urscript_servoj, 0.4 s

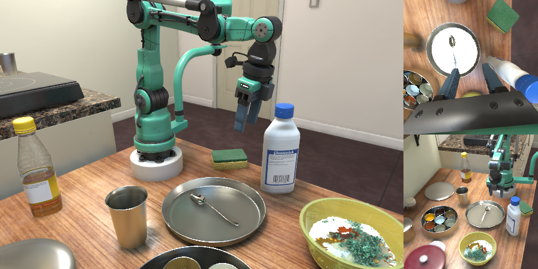R joints 6 3 99 1 101 0, 274 -24 197, -19 4 -98, 10 99 2, 41. Camera 485 -524 396, -50 78 -39, 85 53 -2
servoj([0.0992, 0.0608, 1.7241, 0.0192, 1.7656, 0.0059])
rq_move(117)

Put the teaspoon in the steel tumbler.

servoj([0.2323, 0.3569, 2.1418, -0.0191, 1.8861, -0.0738])
rq_move(130)
